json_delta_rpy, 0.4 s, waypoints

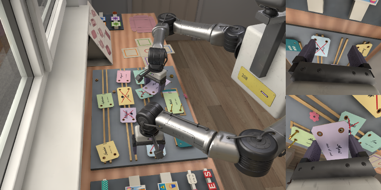R 422 -283 102, 0 -1 -100, 47 -88 1, 75. L 603 59 115, 0 0 -100, 96 -26 0, 88. Base. Camera 862 577 894, -30 -68 -66, -92 38 3

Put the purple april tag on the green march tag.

{"right": {"position": {"x": -59.9, "y": 78.6, "z": -7.5}, "rotation": {"roll": 0.6, "pitch": 0.4, "yaw": 40.0}, "grip": 0.74}, "left": {"position": {"x": 0.1, "y": 0.1, "z": -0.3}}}
